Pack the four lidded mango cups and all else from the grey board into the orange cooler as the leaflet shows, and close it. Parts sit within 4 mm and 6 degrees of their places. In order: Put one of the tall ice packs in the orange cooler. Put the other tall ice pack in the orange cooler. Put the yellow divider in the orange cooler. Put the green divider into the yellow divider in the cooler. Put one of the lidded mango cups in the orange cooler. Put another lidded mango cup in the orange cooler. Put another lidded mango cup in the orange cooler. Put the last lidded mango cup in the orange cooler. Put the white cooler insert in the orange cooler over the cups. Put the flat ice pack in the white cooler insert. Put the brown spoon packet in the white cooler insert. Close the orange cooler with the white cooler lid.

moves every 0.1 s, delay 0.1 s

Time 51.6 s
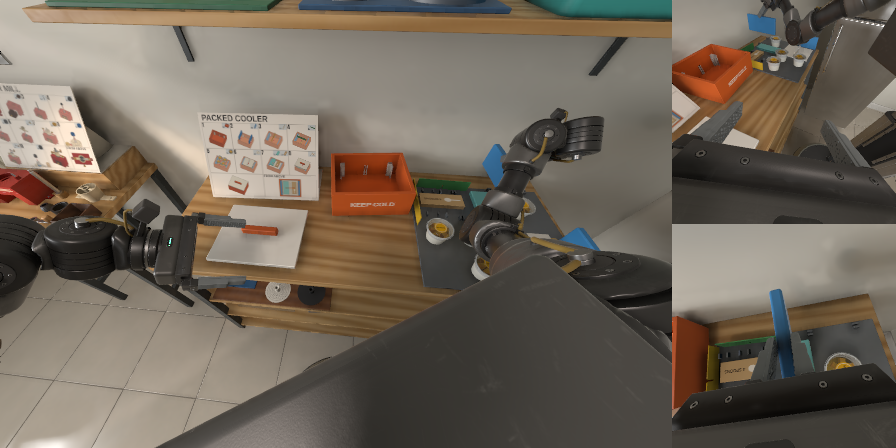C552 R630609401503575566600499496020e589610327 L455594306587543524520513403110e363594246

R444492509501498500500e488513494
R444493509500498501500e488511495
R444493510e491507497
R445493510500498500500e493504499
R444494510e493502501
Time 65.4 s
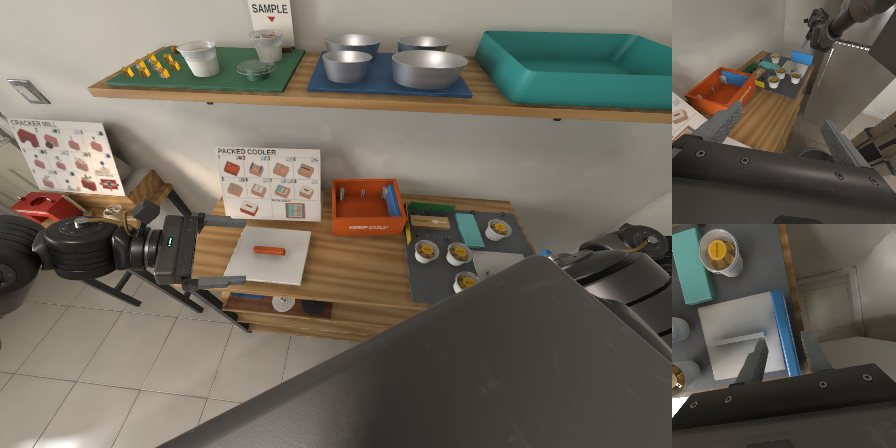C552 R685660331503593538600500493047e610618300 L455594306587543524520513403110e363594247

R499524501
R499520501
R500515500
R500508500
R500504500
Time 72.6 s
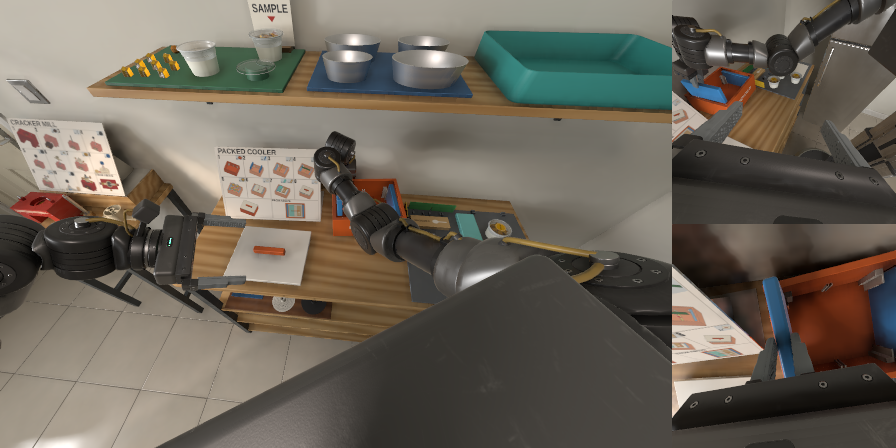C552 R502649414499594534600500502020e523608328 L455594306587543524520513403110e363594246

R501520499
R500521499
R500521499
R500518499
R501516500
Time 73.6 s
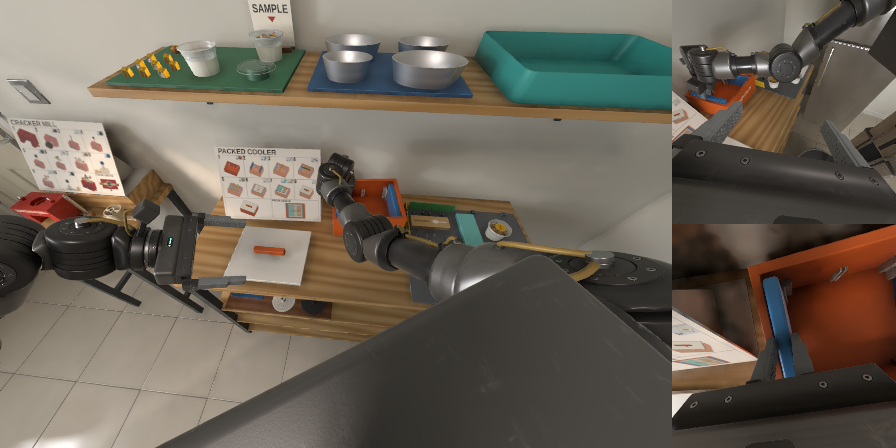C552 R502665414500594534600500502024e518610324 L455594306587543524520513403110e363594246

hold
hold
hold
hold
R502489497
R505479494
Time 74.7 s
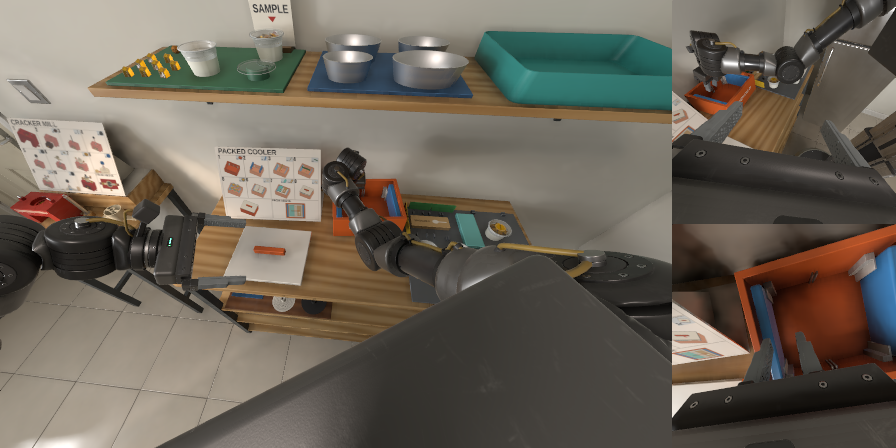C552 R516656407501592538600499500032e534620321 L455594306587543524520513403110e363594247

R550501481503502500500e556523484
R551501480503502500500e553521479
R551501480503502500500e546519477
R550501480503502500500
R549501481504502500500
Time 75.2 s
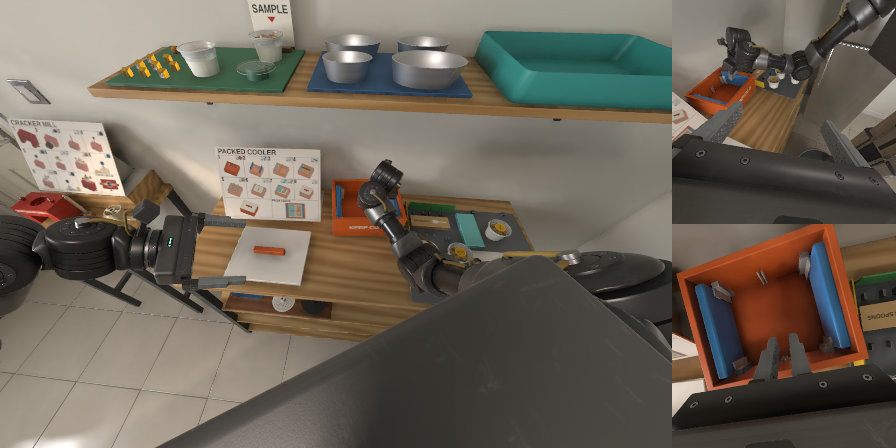C552 R542657397502590544600500496009e560631310 L455594306587543524520513403110e363594246

R549501481504502500500
R549502482503502500500
R547506486503502499500
R542513490503502499500
R529521497502502499500
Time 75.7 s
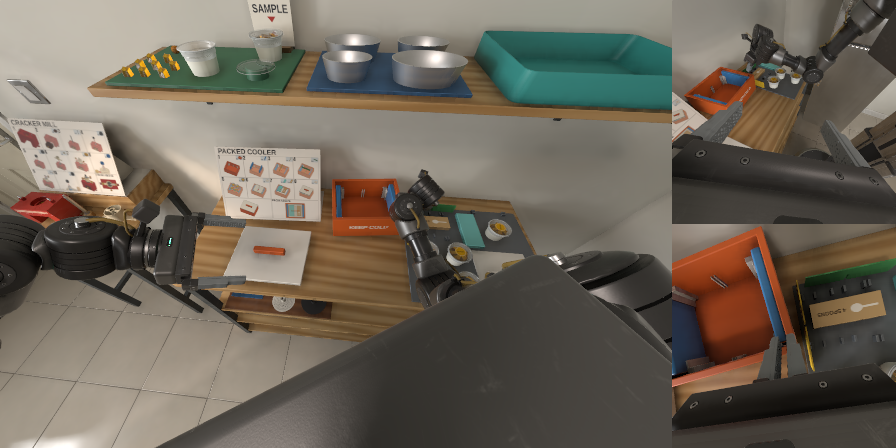C552 R567658388503587550600500493009e558638298 L454594306587543524520513403110e362594247

R515526503
R504521505
R501514504
R500508503
R500504502
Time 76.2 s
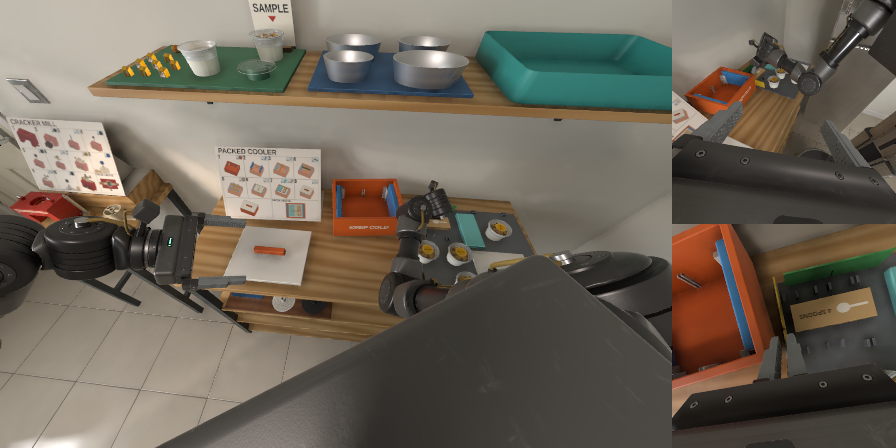C552 R574668389504586551600500491009e539635299 L455594306587543524520513403110e363594246

hold
hold
hold
hold
R500506503501500501500
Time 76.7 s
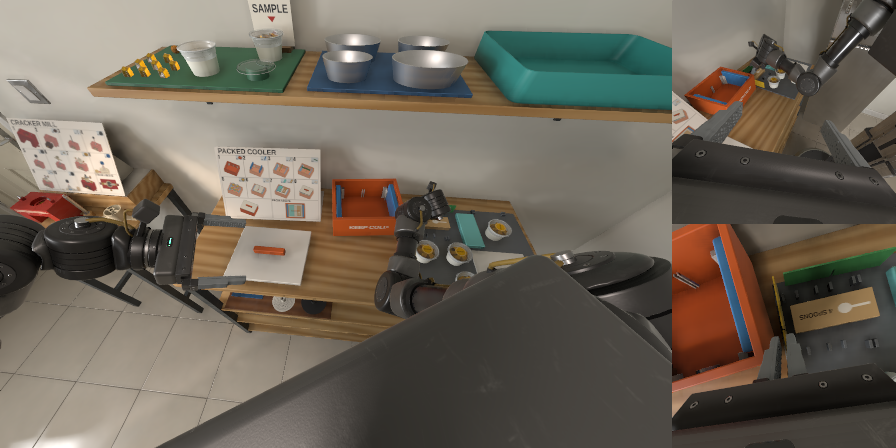C552 R574669389505586551600500491009e538635299 L455594306587543524520513403110e363594246

R499513506
R498517507
R499518507
R500516506
R501513505
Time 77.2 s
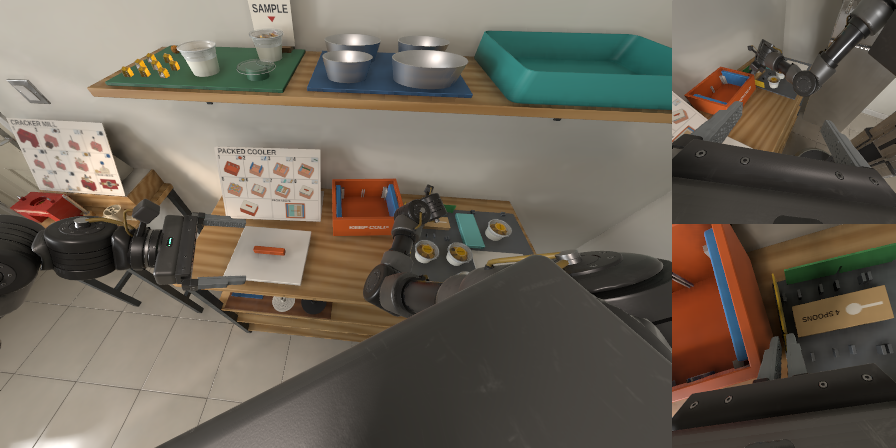C552 R574676393504586551600501492009e530631302 L455594306587543524520513403110e363594246

R501510504
R500508503
R500505502
R500503501
hold
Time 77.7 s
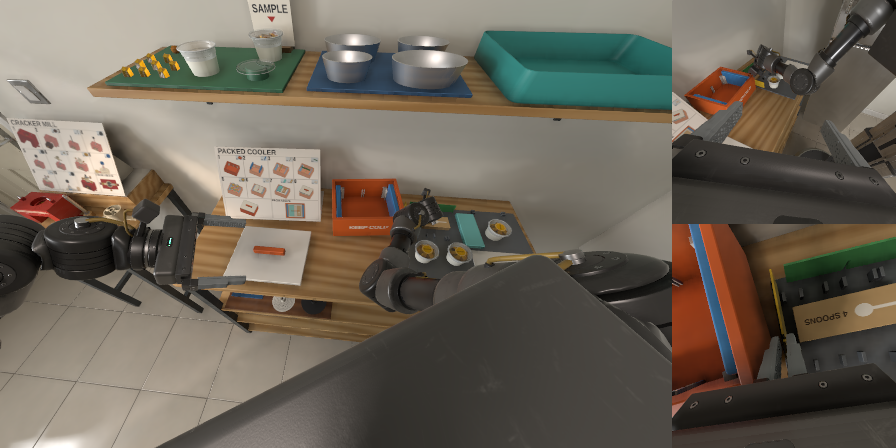C552 R574681394504586551600501491009e529630304 L455594306587543524520513403110e363594246

hold
hold
R500500500500500500491
hold
R500500500
hold
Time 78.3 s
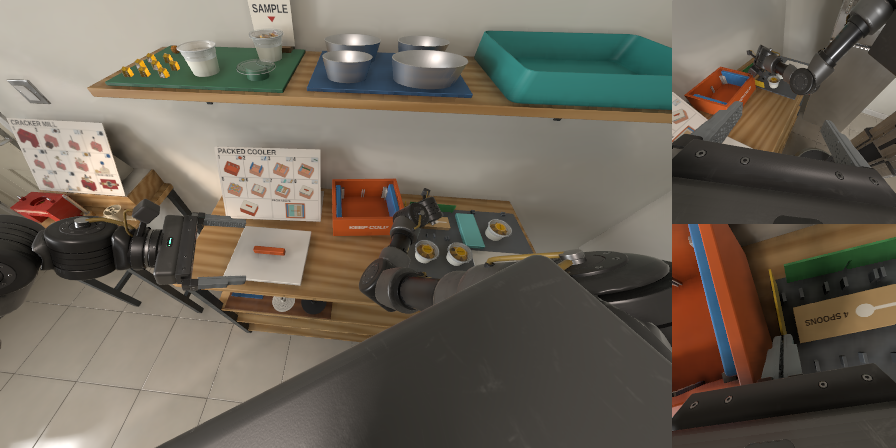C552 R574681395504586551600501491002e529630304 L455594306587543524520513403110e363594246

R501495500
R500487500
R500477500e510505497
R501469499
R501461500
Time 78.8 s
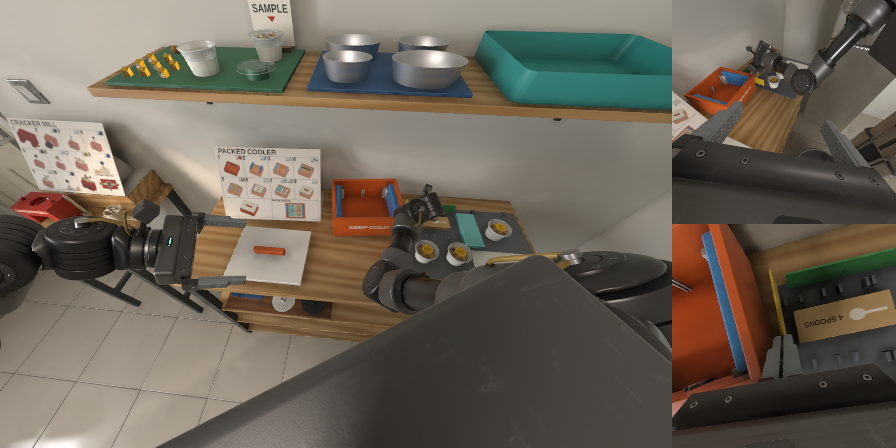C552 R574672394504585552600500491002e533632303 L455594306587543524520513403110e363594246

R500454501500500500500
R497450503e577506506
R492448504500499501500e594498510
R486452505499498501500e585485517
R476453508499497501500e561475526
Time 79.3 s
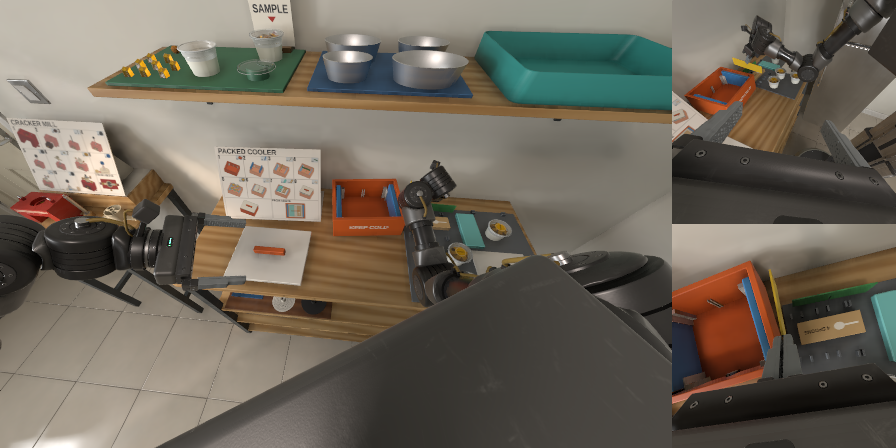C552 R570646396505585552600500491002e571632308 L454594306587543524520513403110e362594247

R466460512499497501500e529474531
R455472516500496501500e500479530
R449488519500496501500e475489524
R448505520500496500500
R452517519500496500500
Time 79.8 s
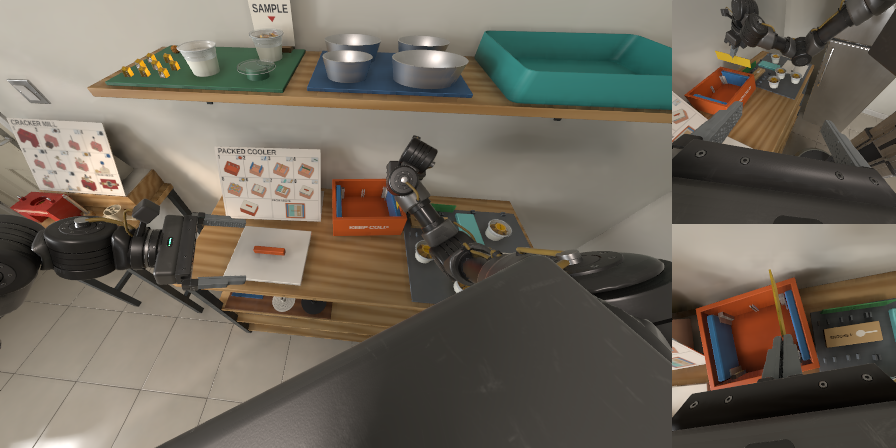C552 R548636404501586551600500498002e570623321 L455594306587543524520513403110e363594246

R459523517
R466526514501498500500
R475527509
R483524506501499499500
R492518503
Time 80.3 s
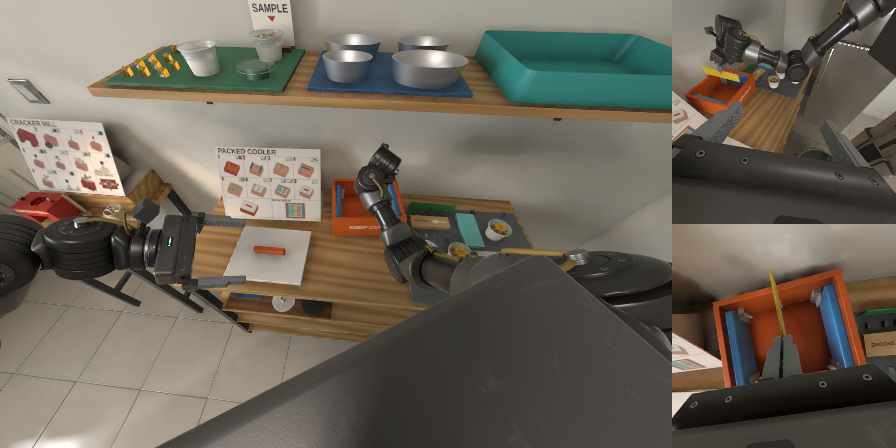C552 R532649411499586551600500502002e542625317 L455594306587543524520513403110e363594247

R499513501
R502508500500500500500
hold
R500500500
hold
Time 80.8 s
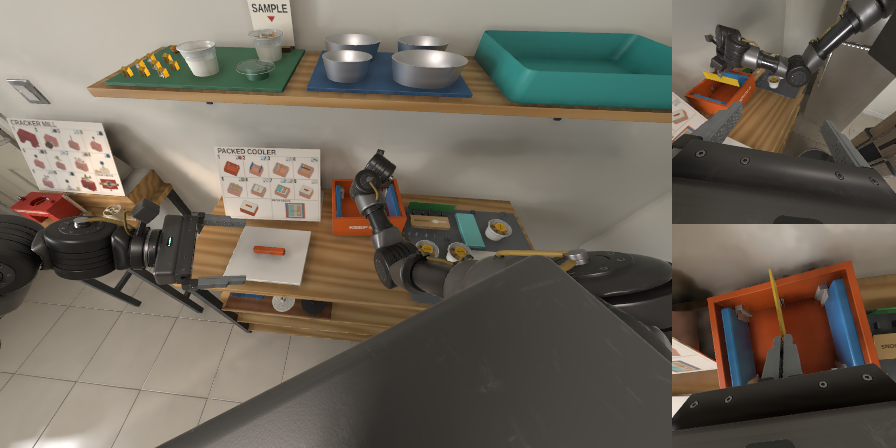C552 R531653411499586552600500502002e538626315 L455594306587543524520513403110e363594247

hold
hold
R501503500
R500506500500499501500
R499508500
R499510500
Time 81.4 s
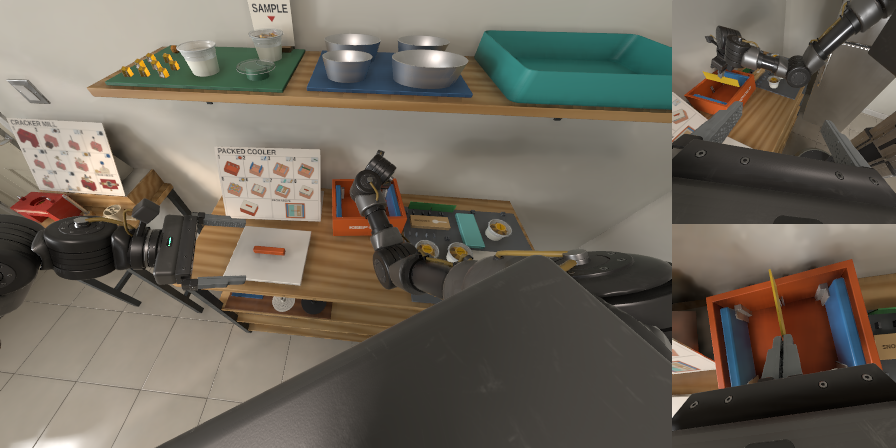C552 R531655411498586551600501503002e536626314 L455594306587543524520513403110e363594246

R500513500
R500515499
R500518499
R501521500
R500524500
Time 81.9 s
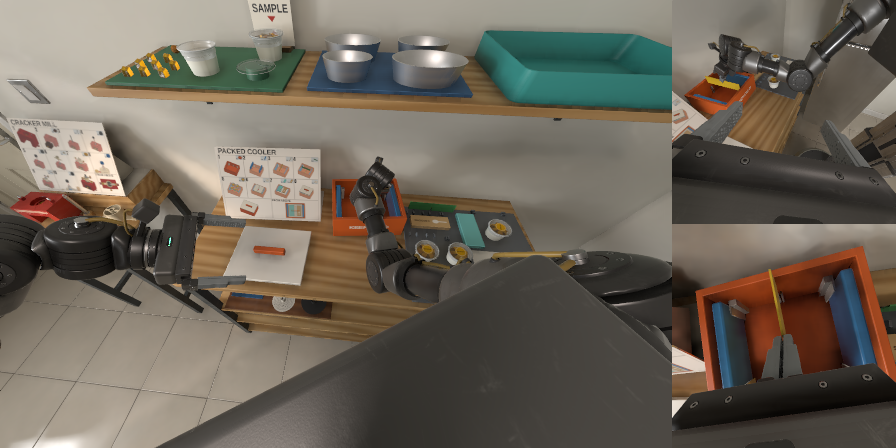C552 R531663411498586551600501503002e531627310 L455594306587543524520513403110e363594247

R500524500
R500523499
R500521499
R500519499
R500516500
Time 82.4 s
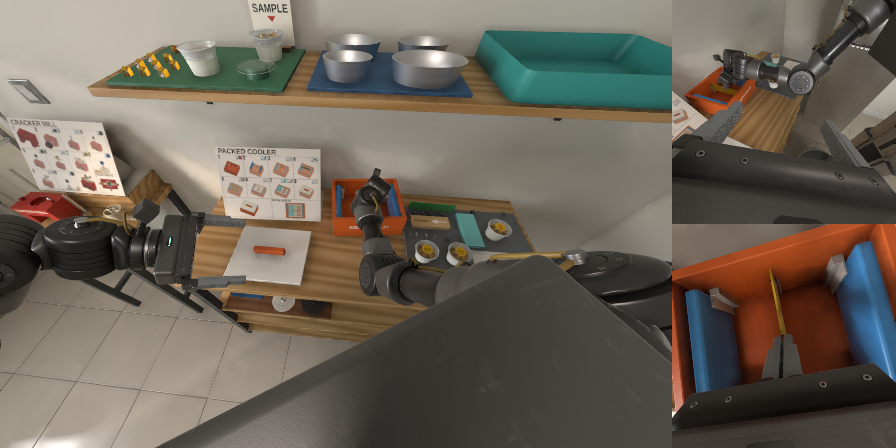C552 R531675411498586551600501503002e527627308 L455594306587543524520513403110e363594247

R500512500
R500509500500500500513e503501499
R500506499
hold
hold
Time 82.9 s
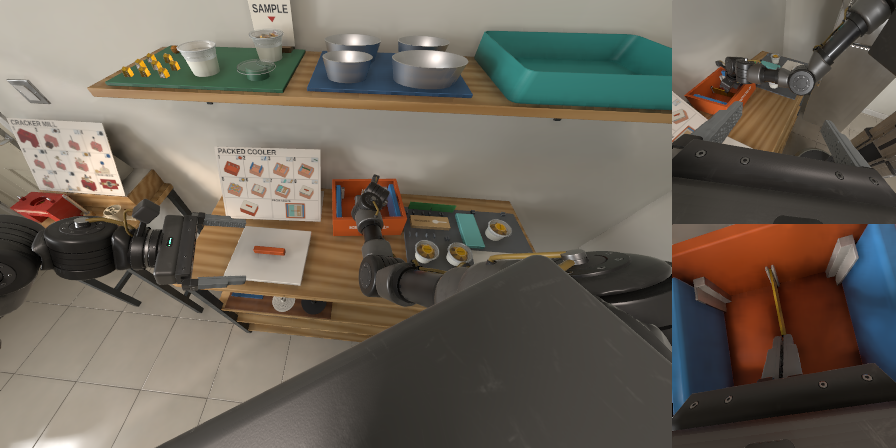C552 R531680411498586551600500503010e528628308 L455594306587543524520513403110e363594247

R500499501
hold
hold
hold
R501488496
R501476493
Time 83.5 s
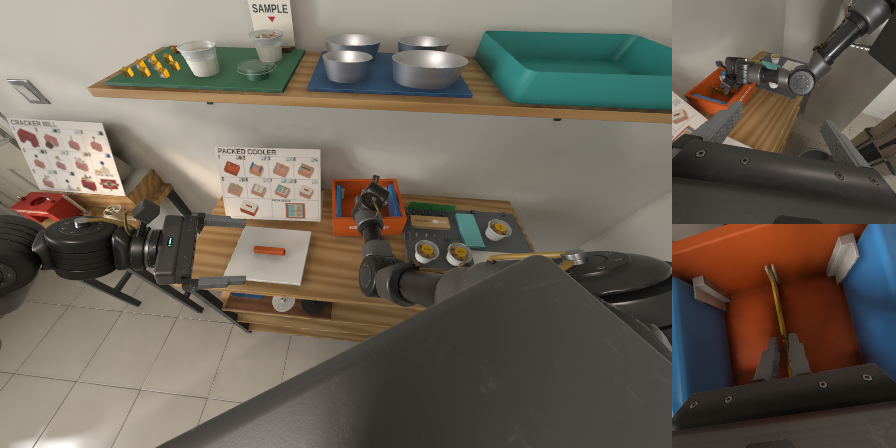C552 R531680411498586551600501503015e528628307 L455594306587543524520513403110e363594246

R500464491
R501458491500499499512
R503455496499495496500e528501513
R505460502498489492500e538498521
R510473507498480487500
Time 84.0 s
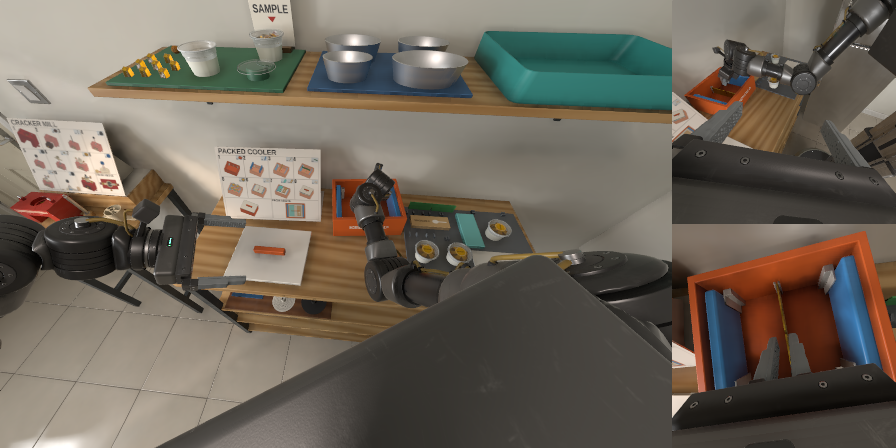C552 R532659408499586552600496508026e539629311 L455594306587543524520513403110e363594247

R513487508497473483500
R514493508496470480500
R515493508496469480500
R516493507496469481500
R517494506496470481500
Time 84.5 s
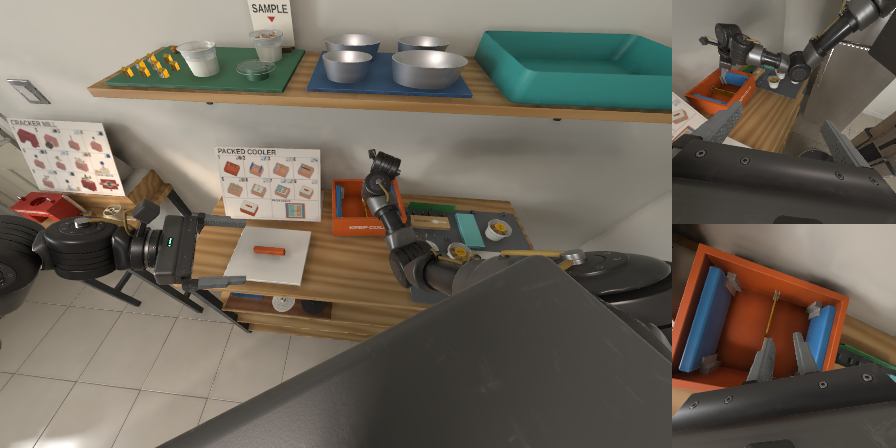C552 R539653412503588547577468555027e551626317 L455594306587543524520513403110e363594246

R518496506495470481500
R518497505494470482500
R518497504493470482500
R519497503492470482500
R521498502492470483500
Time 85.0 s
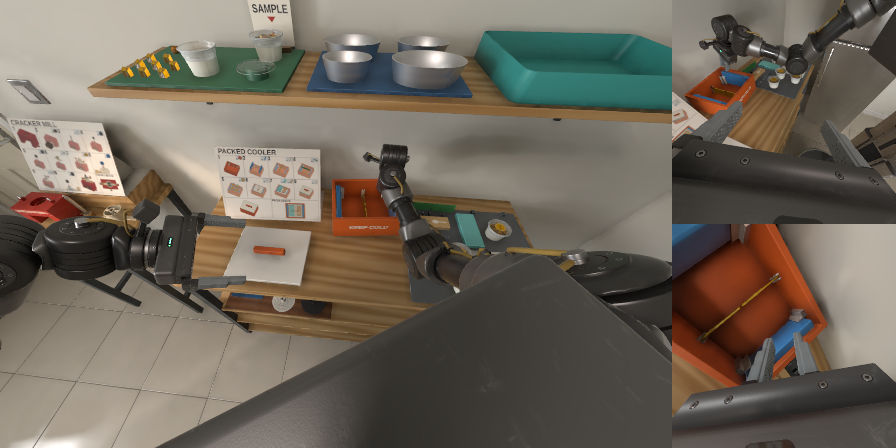C552 R548651415510591541522458588027e559623322 L455594306587543524520513403110e363594246

R522499501491469483500
R523499500490470483500
R523499500489470483500
R524500499489470484500
R525501498488470484500
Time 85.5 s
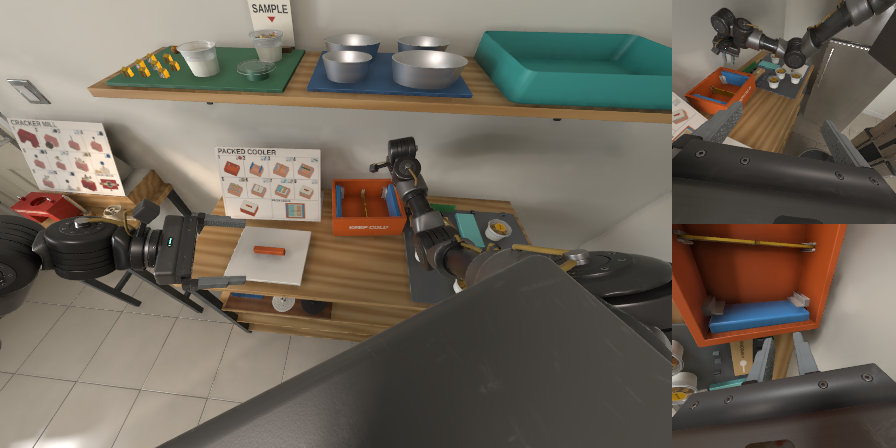C552 R560650415519593532459478589027e566620325 L455594306587543524520513403110e363594246

R527502497487470485500
R528502496486470485500
R528503495485471486500
R529502495485471486500
R530502494484471487500
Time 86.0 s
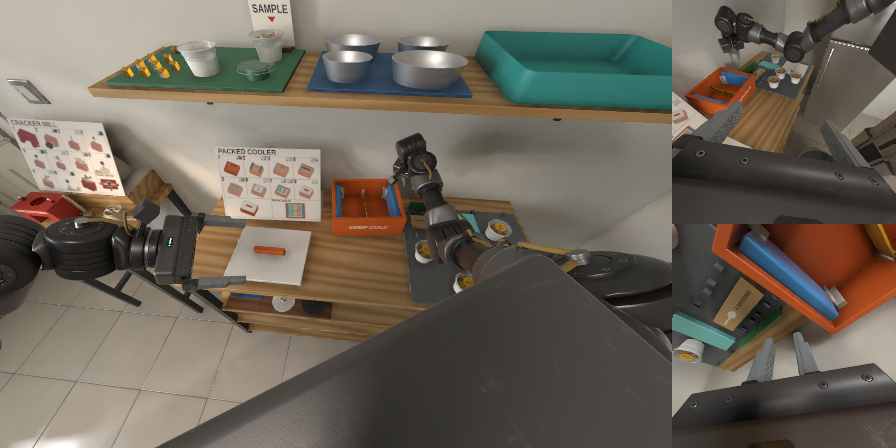C552 R575652413530593522417515553027e573616327 L455594306587543524520513403110e363594246

R530503493483472487500
R531503493482472488500
R532502492481472488500
R533502491480472489500
R534502490479473489500
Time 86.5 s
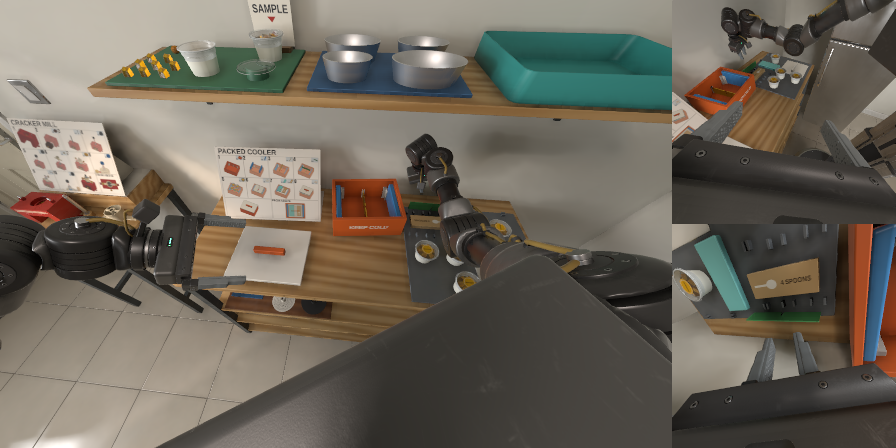C552 R591653410543590511410544495027e581612329 L455594306587543524520513403110e363594246

R534502489478473490500
R534501489477474491500
R535501488476475491500e514484508
R535500487476475492500e514483507
R535499487475475493500
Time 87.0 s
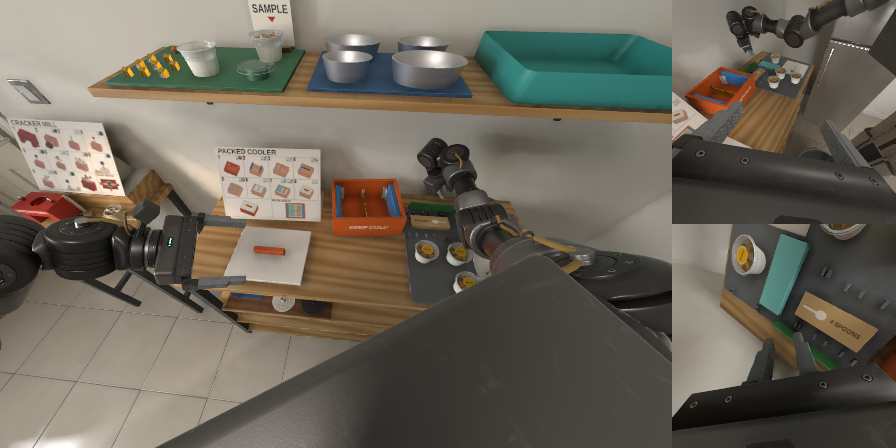C552 R610654404557582498436543436027e589604332 L455594306587543524520513403110e363594247

R535498487475476494500
R533496486475479495500
R531494487477481495500
R525492489480484496500
R519492491484488498500
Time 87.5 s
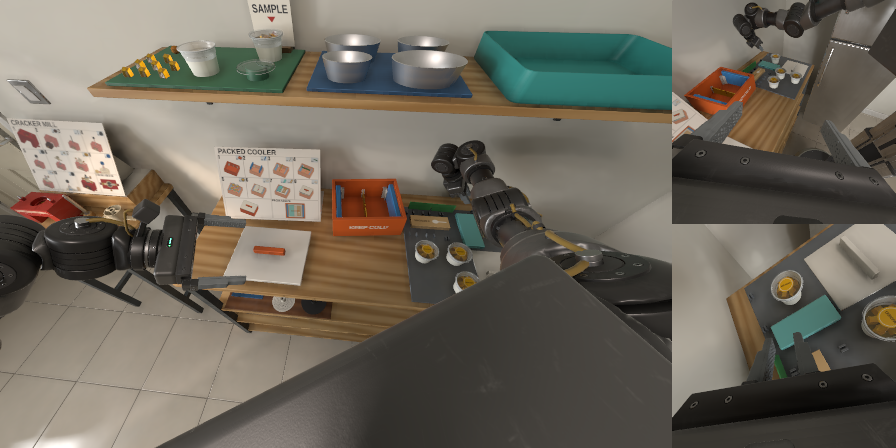C552 R628652397567573489472511405027e596597334 L455594306587543524520513403110e363594246

R511495495491494499500
hold
hold
R499500500500500500500
B501500501
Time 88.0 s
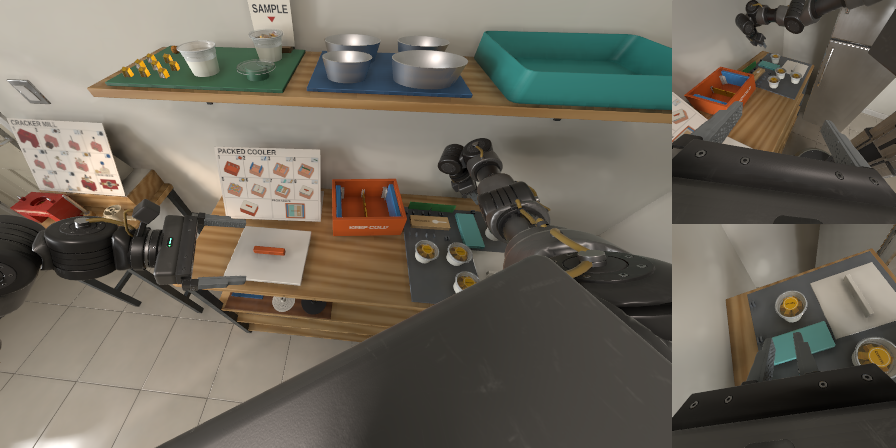C552 R632651395569571486480500402027e597595335 L455594306587543524520513403110e363594246

B510500506
B524500516
B535501524
R495502506 B535501524
B526500517
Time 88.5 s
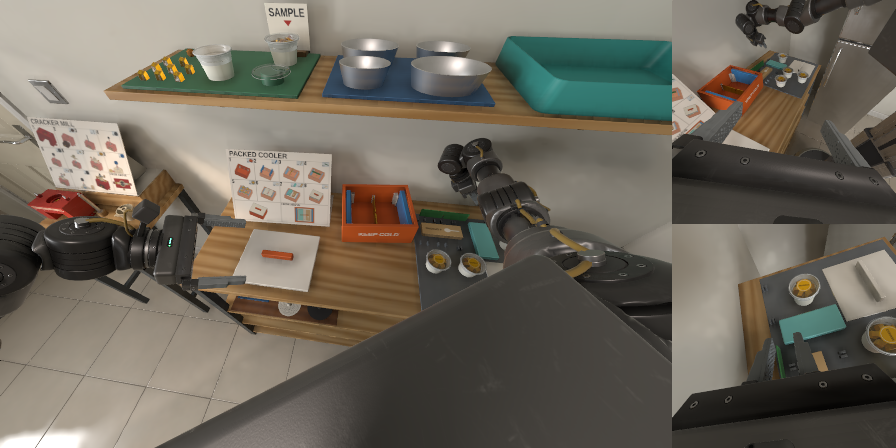C552 R631651395569571486481500402027e596595334 L455594306587543524520513403110e363594246

R501498498
hold
hold
hold
hold
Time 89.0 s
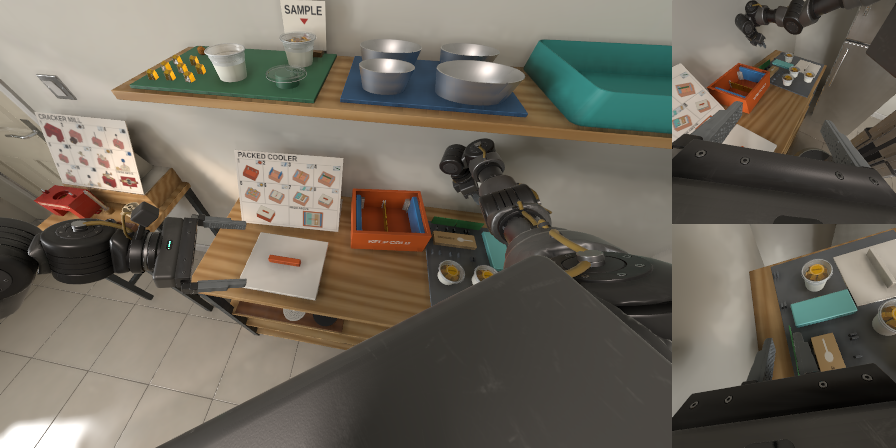C552 R632650395569571486480500402027e596596336 L455593306587543524520514403110e361594248

hold
hold
R498503504
hold
hold
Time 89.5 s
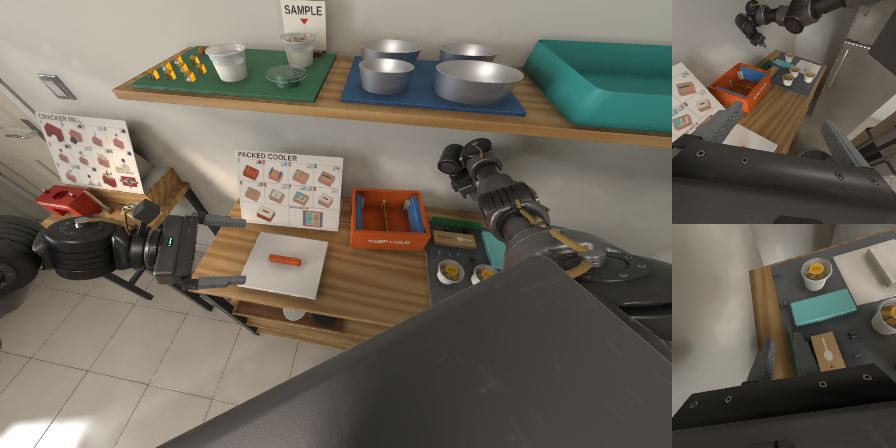C552 R632651394569571486480499402027e597595334 L455594306587543523520513403110e363594245

R501498497
R498504501e500504500 L498504502e500504500
R497512503e500511500 L497513504e500511500
R499520502e500518500 L499520502e500519500
R501524500e500521500 L501524499e500523499
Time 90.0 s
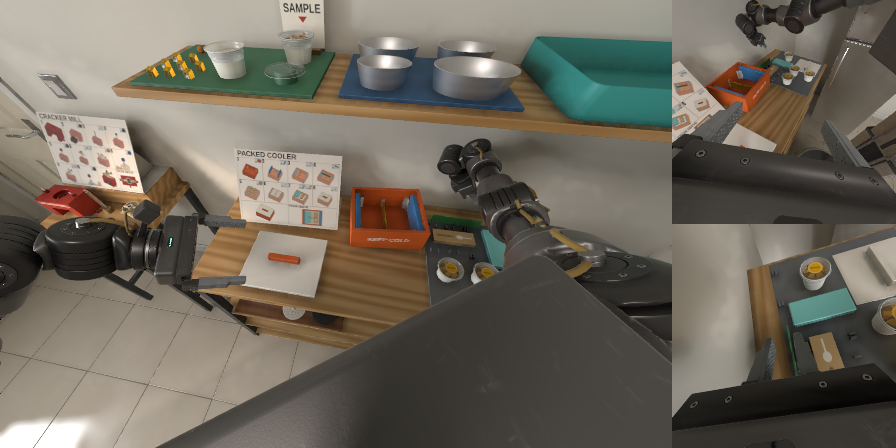C552 R631651395569571486480500402027e597595334 L455595306587543524520513403110e363595246

R502526499e500522500 L502526498e501525498
R501523499e500521500 L500523499e500523499
R499521500e500521500 L499521500e500521500
R499519501e500521500 L499519501e500519500
R500517500e500521500 L500517500e499518502
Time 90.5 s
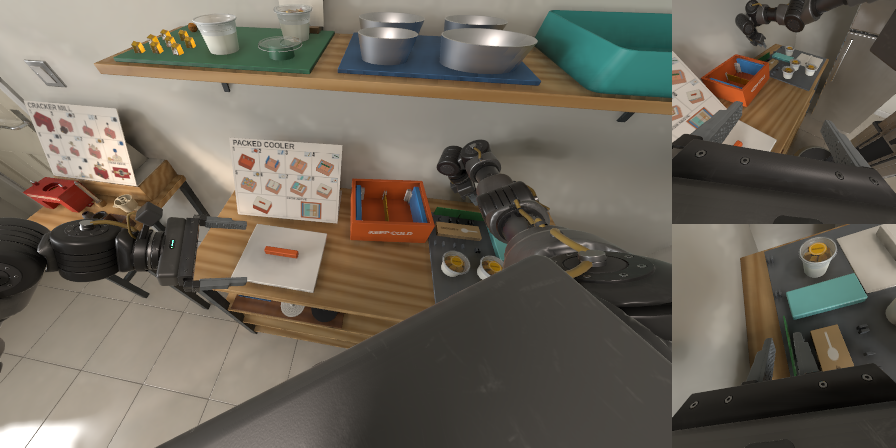C552 R631652395569571486480500402027e597595335 L455596306587543524520513403110e363595246

R500510499e500516500 L501510499e499513503
hold
hold
L499500500
R500500500
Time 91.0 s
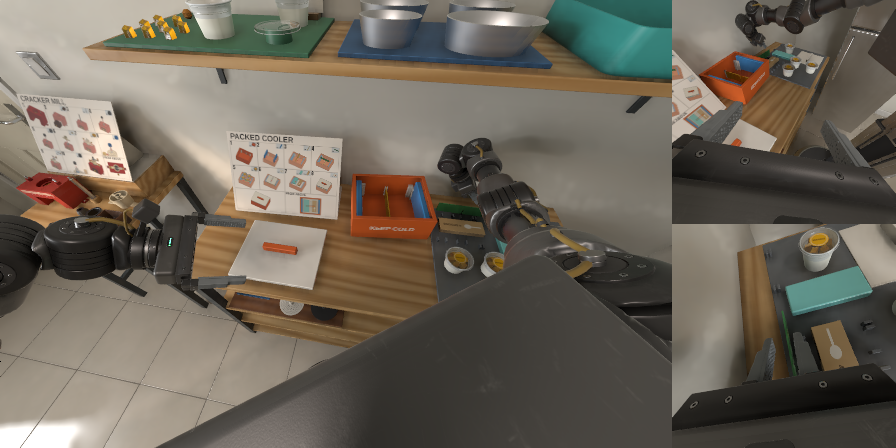C552 R631650395569571486480500402027e596595335 L455594306587543524520513403110e363594247

hold
R504505499
R509512496
R513517495
R514520496
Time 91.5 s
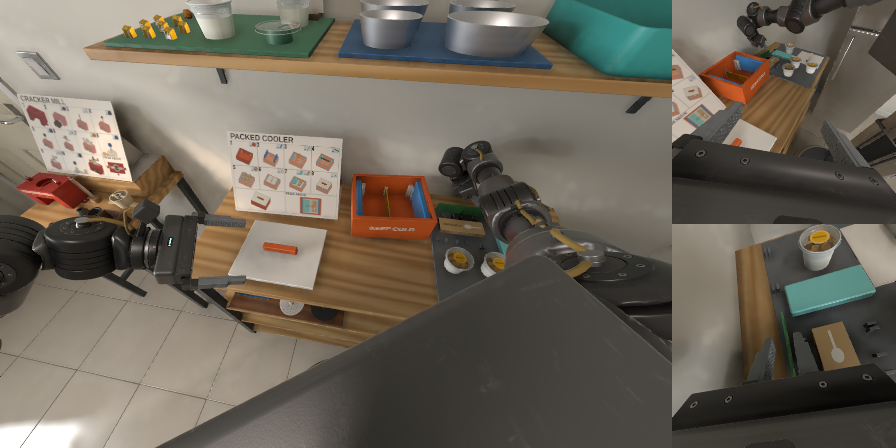C552 R635655394569571486480500402027e598595334 L455594306587543524520513403110e363594247

R512518497
R508515498
R505509499
R503505500
hold
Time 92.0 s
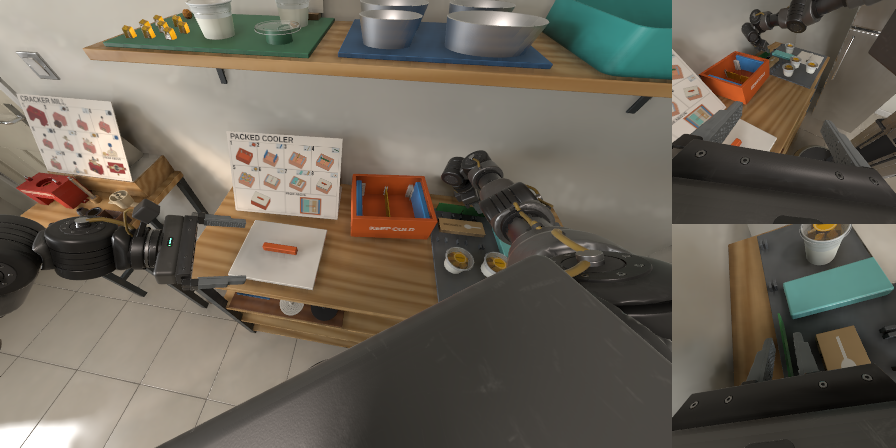C552 R639662393569571486480500402027e599595333 L455594306587543524520513403110e363594246

hold
R500500500
hold
hold
R499500500
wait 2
R500500500500500500473
hold
